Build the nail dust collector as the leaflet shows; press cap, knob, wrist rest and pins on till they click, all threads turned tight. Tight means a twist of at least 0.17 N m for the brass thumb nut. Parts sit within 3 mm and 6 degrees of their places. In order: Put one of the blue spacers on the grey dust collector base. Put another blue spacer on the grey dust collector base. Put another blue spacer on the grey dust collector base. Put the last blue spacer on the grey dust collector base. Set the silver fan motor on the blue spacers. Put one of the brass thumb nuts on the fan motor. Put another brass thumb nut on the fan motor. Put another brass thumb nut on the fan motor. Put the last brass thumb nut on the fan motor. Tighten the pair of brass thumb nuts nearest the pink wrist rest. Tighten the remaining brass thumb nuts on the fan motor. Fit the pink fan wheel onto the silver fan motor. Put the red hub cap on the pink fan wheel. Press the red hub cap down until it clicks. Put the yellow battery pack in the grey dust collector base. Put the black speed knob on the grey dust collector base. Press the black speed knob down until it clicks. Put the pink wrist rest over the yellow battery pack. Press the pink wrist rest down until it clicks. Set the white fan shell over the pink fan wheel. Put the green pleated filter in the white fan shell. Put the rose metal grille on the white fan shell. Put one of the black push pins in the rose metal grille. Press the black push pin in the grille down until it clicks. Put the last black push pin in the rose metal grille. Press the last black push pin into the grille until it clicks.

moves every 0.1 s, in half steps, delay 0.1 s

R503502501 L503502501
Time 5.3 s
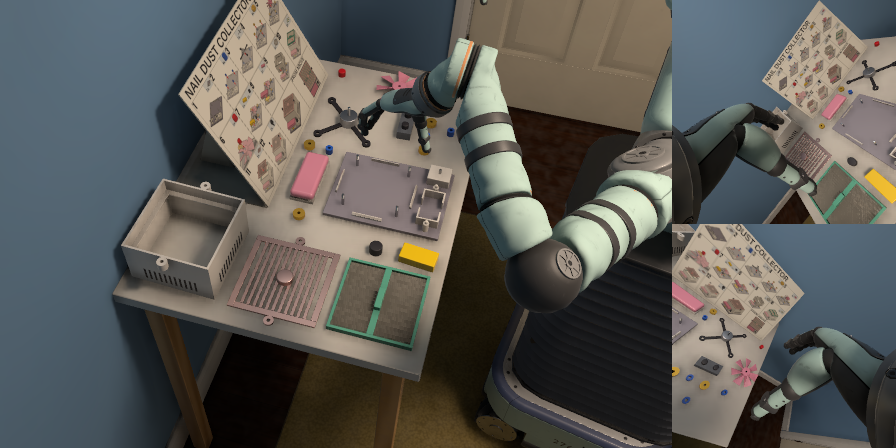C552 R560712555500600500410500544080t513490603i518589604m503590605e639668592 L525707453500600500590500456081t513510603i518411604m503410605e567689375

R504492500 L504494500e499490503
R506476499501500502500e503476494 L505476497501500502500e506470499
R506460499e507460492 L507460496e509454500
R506456499e508454489 L508456498e504450503
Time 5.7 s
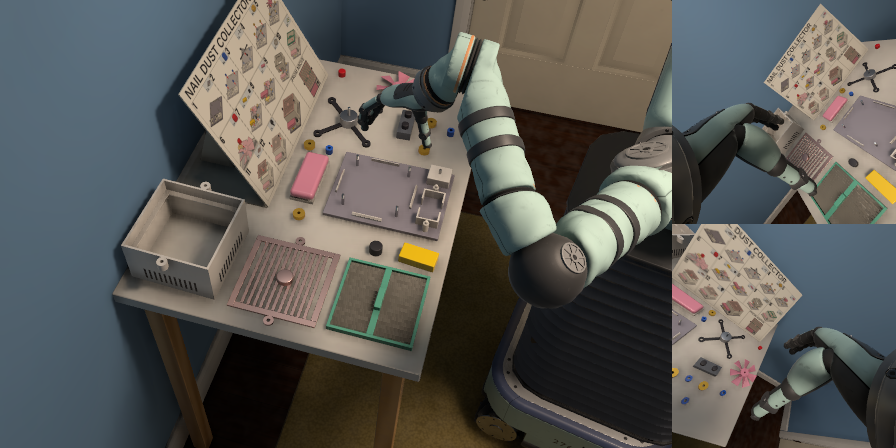C552 R560710555500600500410500544080t513490603i518589604m503590605e640666592 L525705453500600500590500456081t513510603i518411604m503410605e568686374

R504468500e503460489 L503466501e499458507
R499484503e500474491 L497482504e497472506
R495502503499500498500 L495500503499500498500e495488507
hold
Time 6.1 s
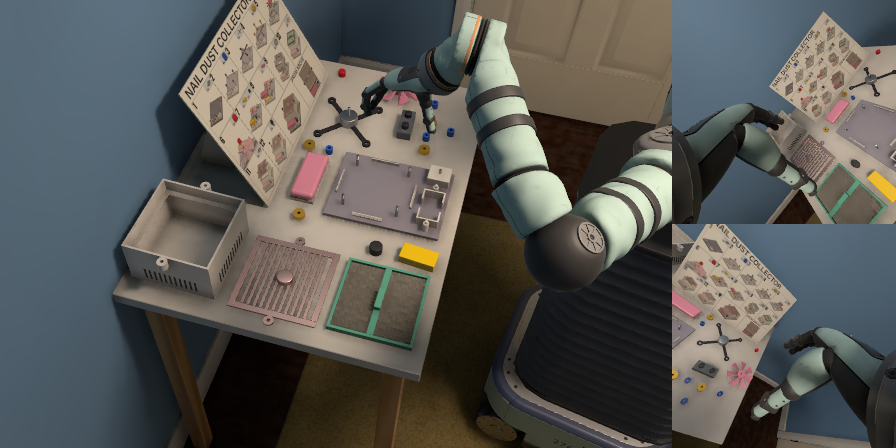C552 R560702555500600500410500544080t513490603i518589604m503590605e641657590 L526697453500600500590500456081t513510603i518411604m503410605e569677374

R501502502
hold
hold
B502501502
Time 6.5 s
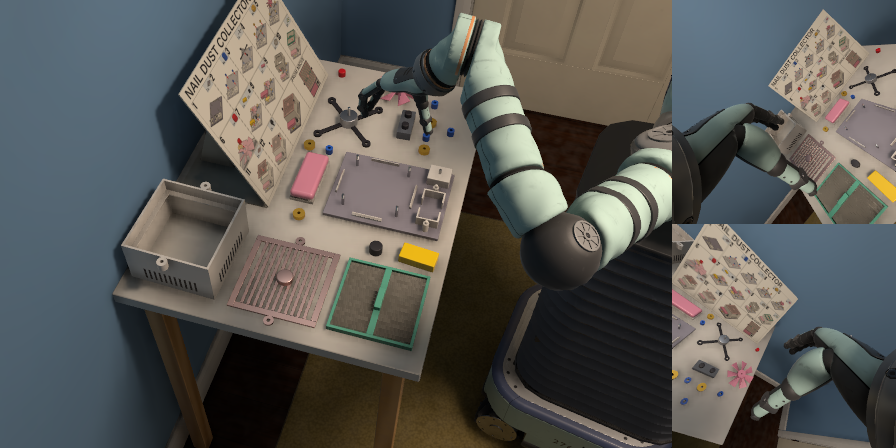C552 R560702555500600500410500544080t513490603i518589604m503590605e641657590 L525697453500600500590500456081t513510603i518411604m503410605e569676375

B510507512
B522516527
B533524540
B539528547
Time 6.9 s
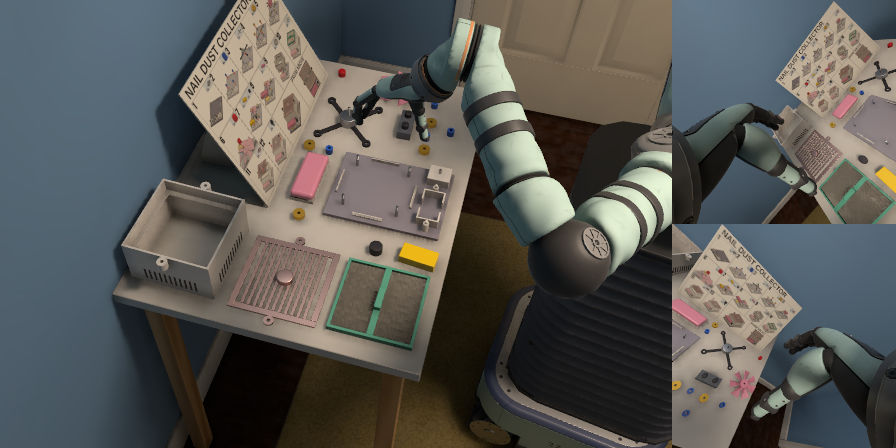C552 R550702549499600500408500539080t513490603i518589604m503590605e631657588 L521696445499600500592500461081t513510603i518411604m503410605e567677370

B538528546
L504500498 B531523538
B519514524
hold
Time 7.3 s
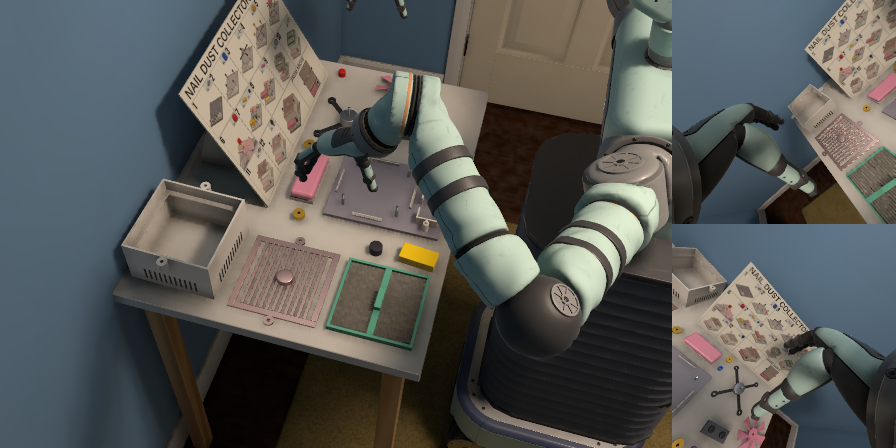C552 R518703528501600501404501527080t513490603i518589604m503590605e596657579 L502699421501600501596499473081t513510603i518411604m503410605e562676354

hold
hold
hold
hold
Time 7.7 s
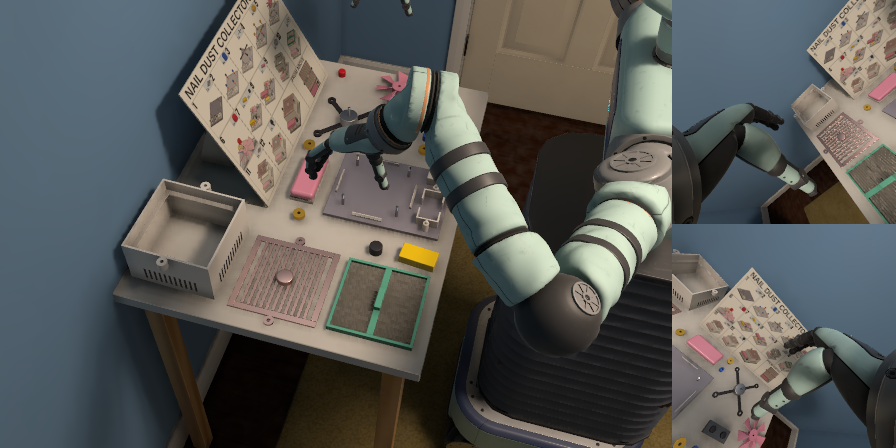C552 R521702529500600500404500527080t513490603i518589604m503590605e593657578 L507696422499600500596500473081t513510603i518411604m503410605e562676352

hold
hold
hold
hold
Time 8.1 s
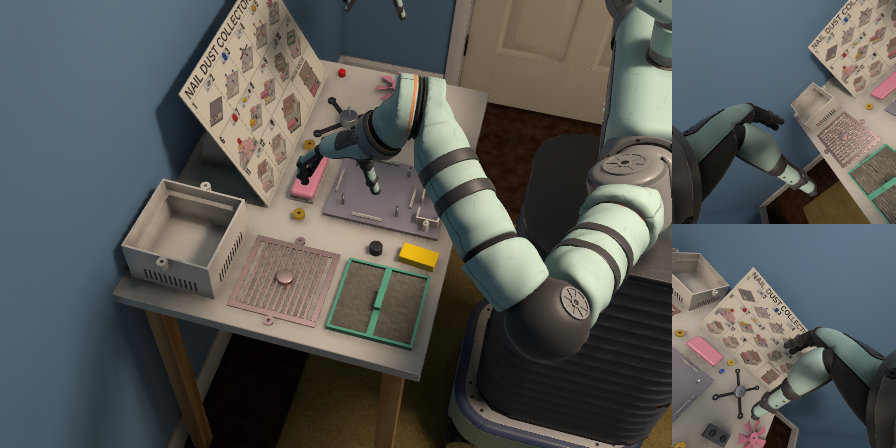C552 R519702528501600500404500527080t513490603i518589604m503590605e593657577 L504697421500600500596500473081t513510603i518411604m503410605e562676352

hold
R500504500
R499506494495502498500
R501510481485504497500
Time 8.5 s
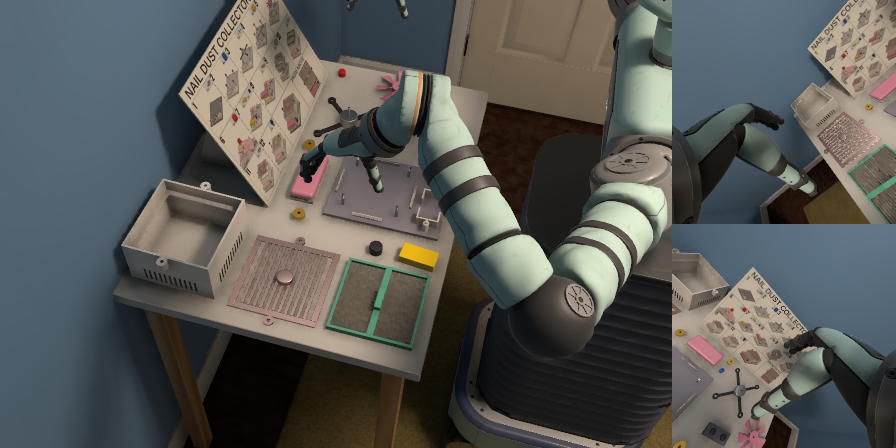C552 R519703528500600500404501527080t513490603i518589604m503590605e593657577 L505697421500600500596500473081t513510603i518411604m503410605e562676352

R504514466472508495500e493508499
R506518451457512492500e489510497
R506520435443516488500e486518499
R506516424430524481500e485524501
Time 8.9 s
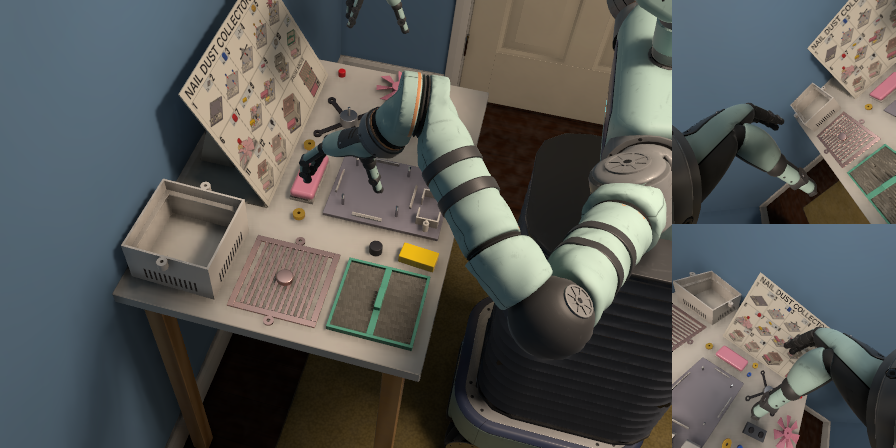C552 R520705518505596474406514532080t513490603i518589604m503590605e591659577 L505697421500600500596500473081t513510603i518411604m503410605e562676352

R505506413419532473500e483530502
R501494406408540466500e480536502
R497478406398548455500e479538500
R485460415389556442500e478546501
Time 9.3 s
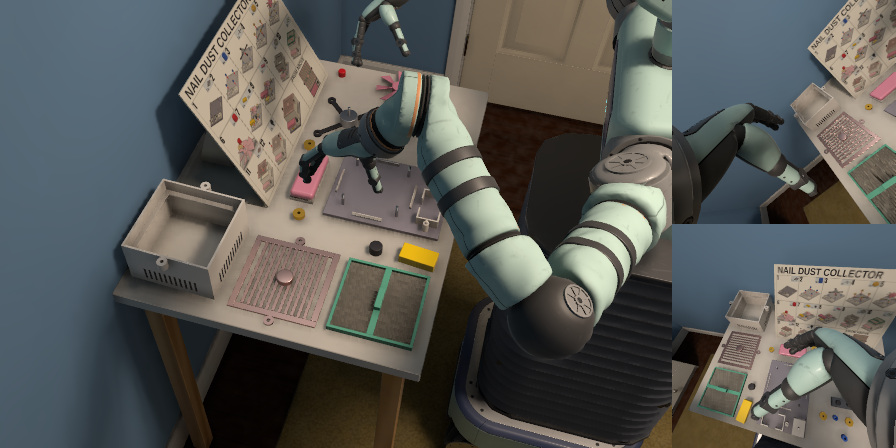C552 R520704496509560420424555534080t513490603i518589604m503590605e587665577 L505697421500600500596500473081t513510603i518411604m503410605e562676352

R472446431382564430500e478554501
R454438457375568416500e481560503
R436440487371570404500e482560501
R417454520369572393500e484562500
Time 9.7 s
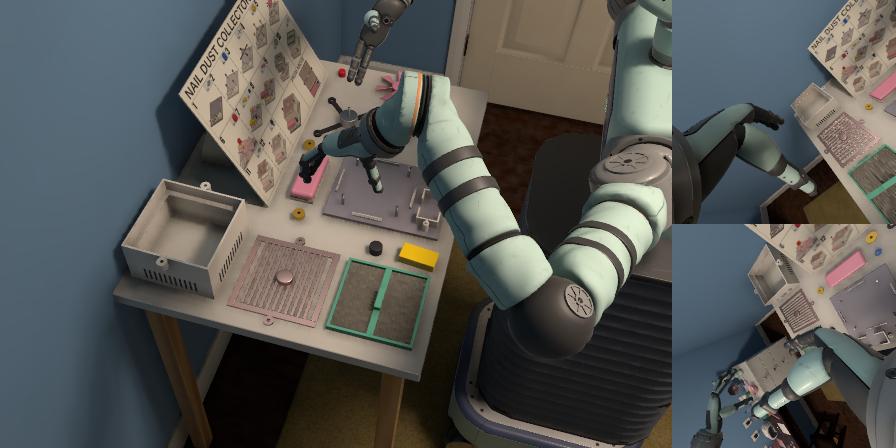C552 R510689483472479406478596485080t513490603i518589604m503590605e583676577 L505697421500600500596500473081t513510603i518411604m503410605e562676352

R408476548365570386500e486568499
R407510571364566383500
R413548583365564382500
R428584585372562385500
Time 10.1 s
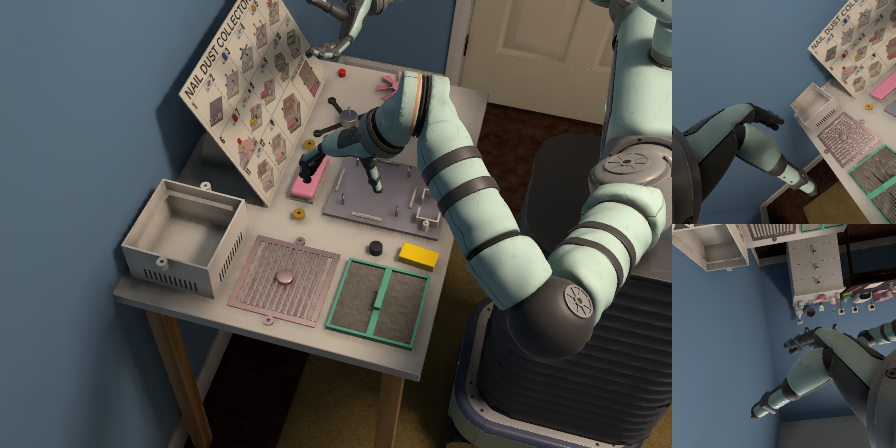C552 R487687496408471474515536408080t513490603i518589604m503590605e580689577 L505697421500600500596500473081t513510603i518411604m503410605e562676352

R449612578379560390500
R470634566389560396500
R492646552404560402500
R512650543421558409500e500556487
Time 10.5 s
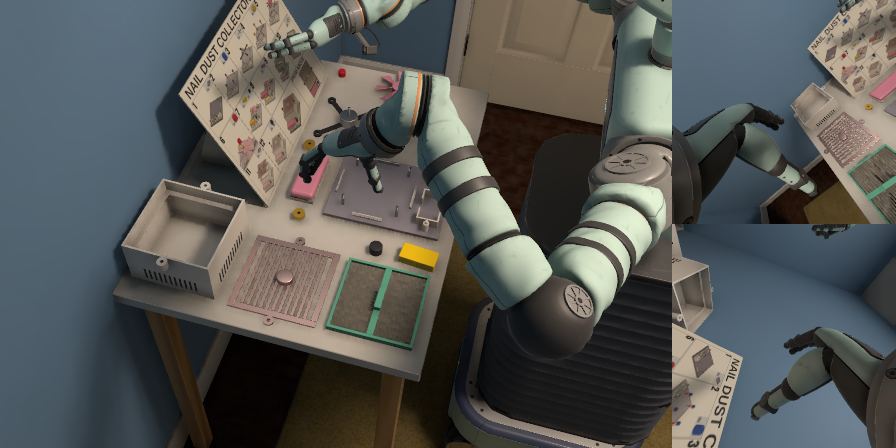C552 R477714513413548512465456417080t513490603i518589604m503590605e579703576 L505697421500600500596500473081t513510603i518411604m503410605e562676352

R530648538437556414500e501550486
R543636533453552421500e502540487
R550614530468546433500e503530489
R552594524480536443500e501524490
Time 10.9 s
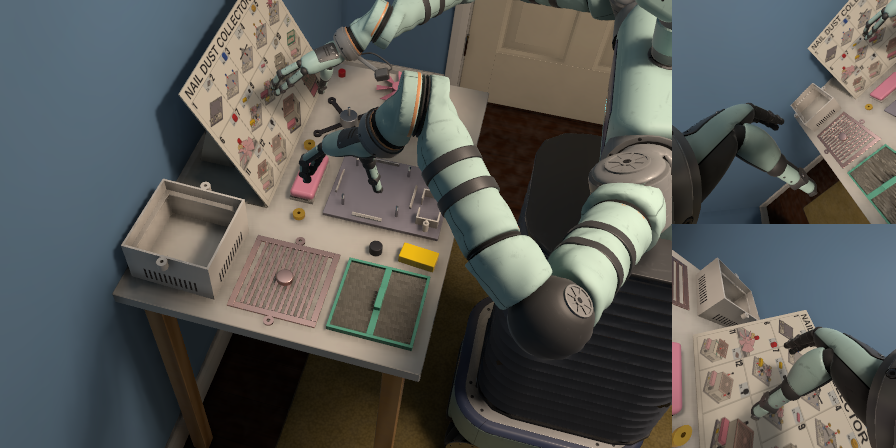C552 R486747521463593506413468463080t513490603i518589604m503590605e580714573 L505697421500600500596500473081t513510603i518411604m503410605e562676352

R547572520486528453500e501518493
R542556514492520464500e499514494
R531538511496514475500e499508494
R519520506499508485500e498504496
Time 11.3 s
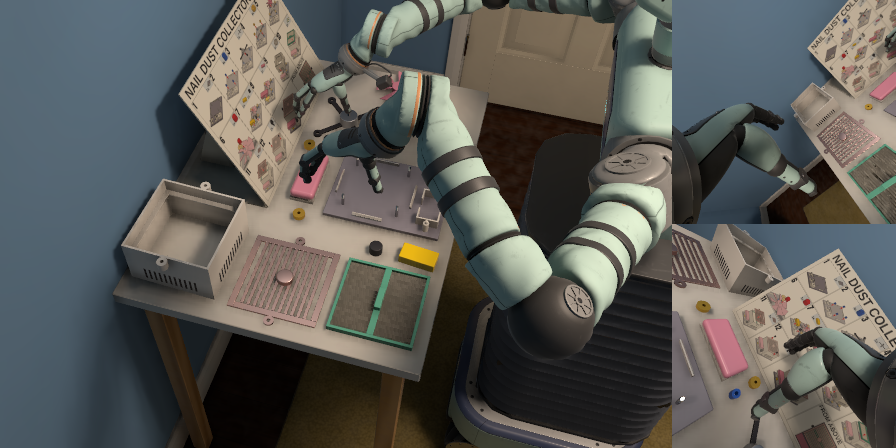C552 R496762524495600501402496483080t513490603i518589604m503590605e581720572 L505697421500600500596500473081t513510603i518411604m503410605e562676352

R508508502e496500497
R503502501
hold
hold
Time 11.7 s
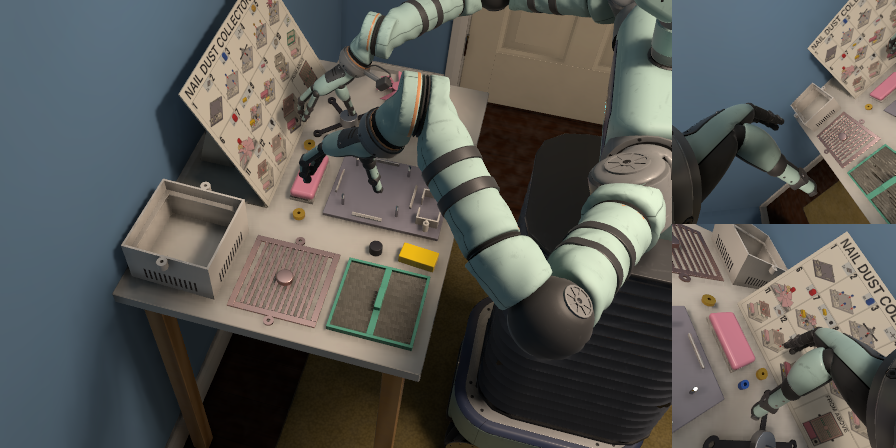C552 R497763525500600501401500485080t513490603i518589604m503590605e581720572 L505697421500600500596500473081t513510603i518411604m503410605e562676352

hold
hold
hold
R503502501
hold
hold
hold
hold
R503500501i501500500
Ri502500500m501500500
Rm502500500
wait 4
R503516501t500502501i500495501m500498500
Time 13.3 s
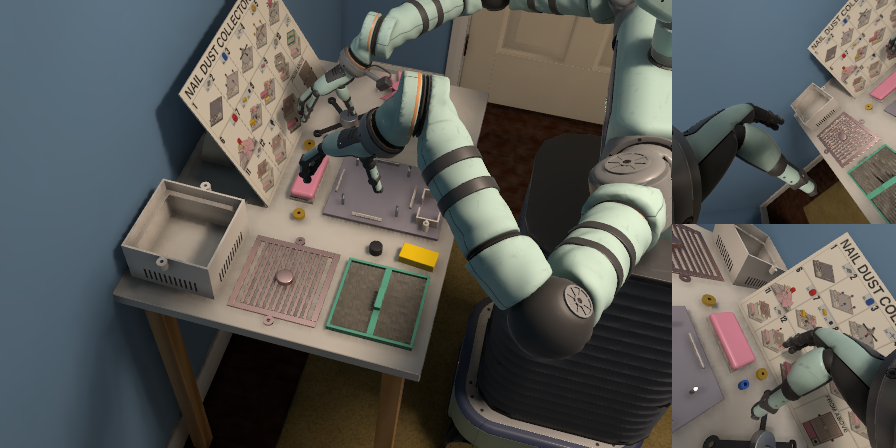C552 R498763525500600501401500485080t513490603i520589604m505590605e581720572 L505697421500600500596500473081t513510603i518411604m503410605e562676352

R503534501t500507501i500490501m500492500
R503552501498500501500t500512501i500486501m500488500
R504564503t500512501i500488500m500488500
R504554503i500489500m500488500
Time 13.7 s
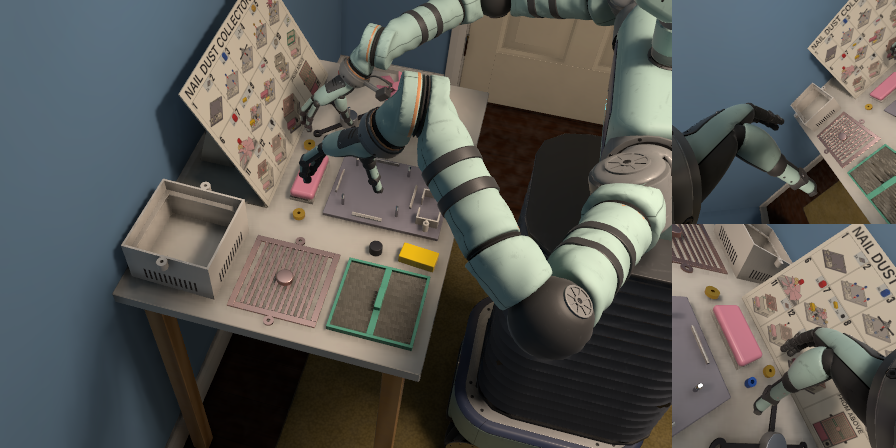C552 R498770525500600500401500485074t513494604i520579606m505583605e582724571 L505697421500600500596500473081t513510603i518411604m503410605e562676352

R503534501500500500500t500506499i500489500m500488500
R503516501t500503498i500488500m500488500
Rt500507499i500493500m500488500
Rt500510500i500494500m500495500
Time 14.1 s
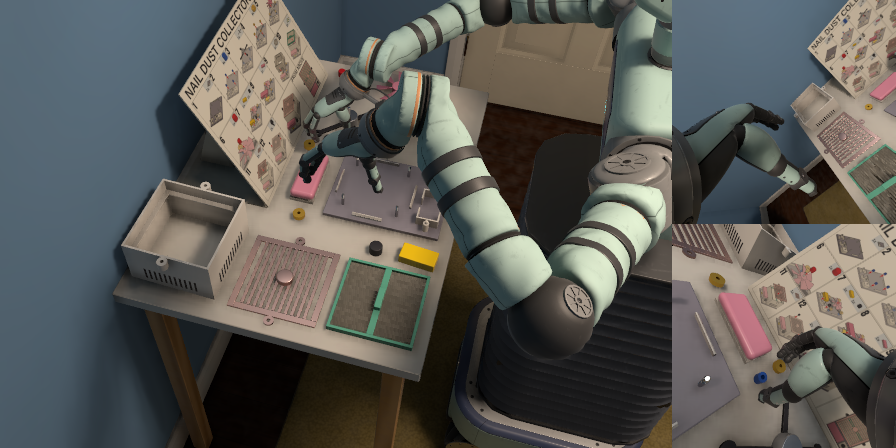C552 R498778525500600500401500485047t513506605i520564606m505567605e583728569 L505697421500600500596500473081t513510603i518411604m503410605e562676352

Rt500511500m500495500
Rt500506500i500495499m500496499
Rt502525494i499486496m500485495
Rt500503500i501500500m500499500
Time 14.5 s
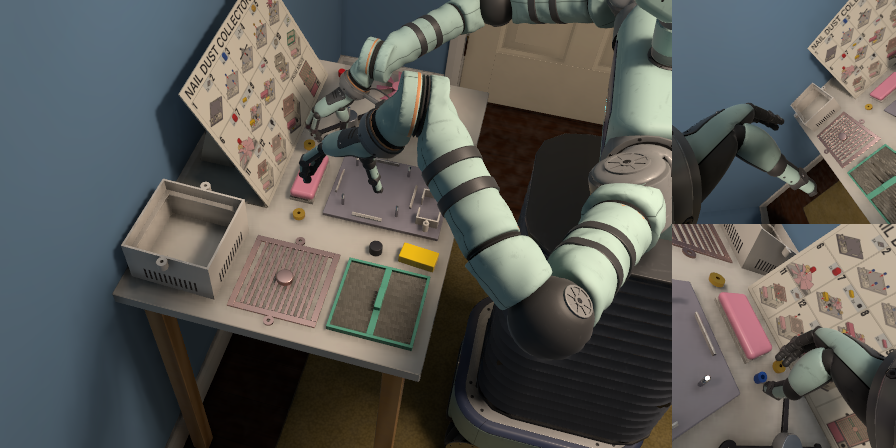C552 R498778525500600500401500485030t513516605i520558605m505559605e583728569 L505697421500600500596500473081t513510603i518411604m503410605e562676352

Rt501512497i500497499m500496499
Rt499492502i501508502m500507503
Rm500504501
hold
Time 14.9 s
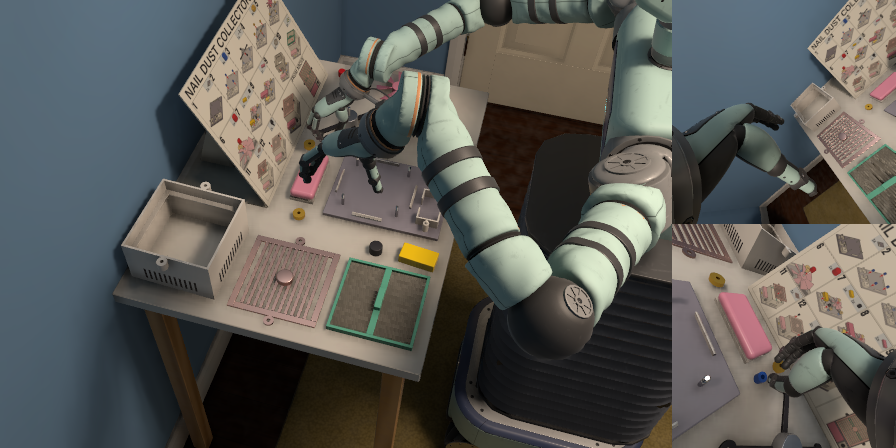C552 R498778525500600500401500485019t513525603i520557605m505557605e583728569 L505697421500600500596500473081t513510603i518411604m503410605e562676352

hold
hold
R502524499
R502546499t500503500i500497500m500498500
R502546499t500504500i500498500m500499500
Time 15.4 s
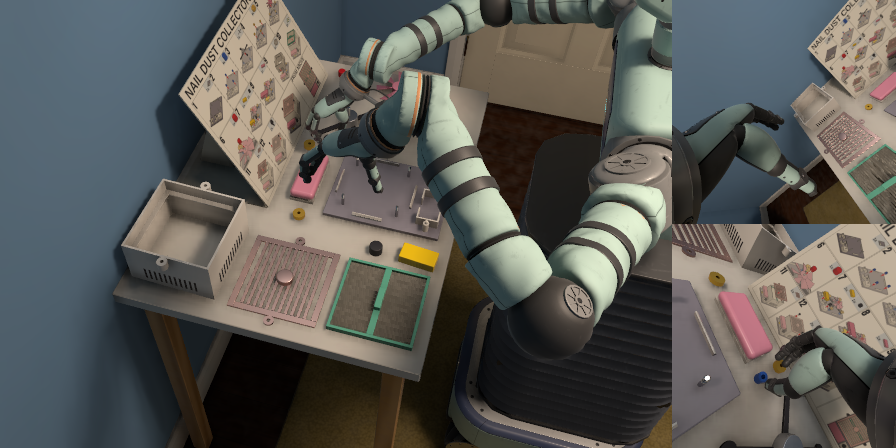C552 R498780525500600500401500485027t513519605i520560605m505559605e583729569 L505697421500600500596500473081t513510603i518411604m503410605e562676352

R503534501500500500500t501508498i499496499m500497499
R503520501t500501500i500499500m500500501
Rt500503499i500497499m500498499
Rt499498501i500500501m500499501
